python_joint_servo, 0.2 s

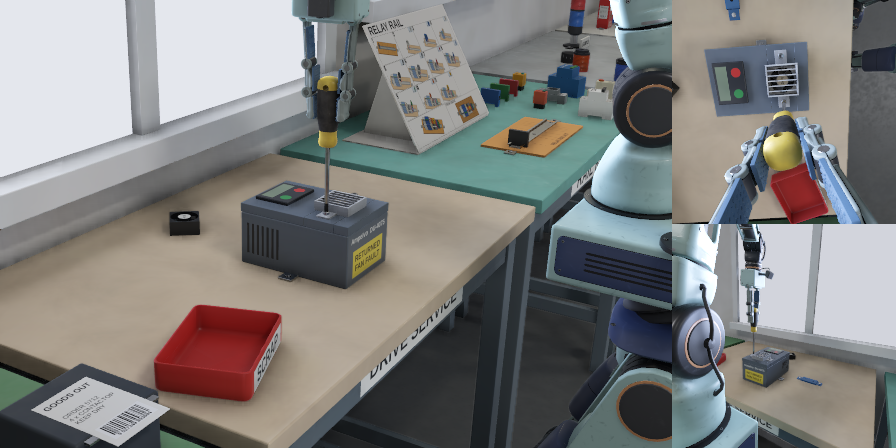R joints -17 12 12 98 -3 70 106, 429 203 272, 0 0 -100, -97 -23 0, 30. Torso joints 381. Base. Camera -253 1296 593, 48 -80 -36, -85 -53 3
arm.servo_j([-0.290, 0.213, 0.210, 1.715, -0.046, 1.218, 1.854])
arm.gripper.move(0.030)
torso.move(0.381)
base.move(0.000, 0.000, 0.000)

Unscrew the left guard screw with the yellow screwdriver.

arm.servo_j([-0.245, 0.220, 0.265, 1.720, -0.060, 1.210, 1.372])
arm.gripper.move(0.022)
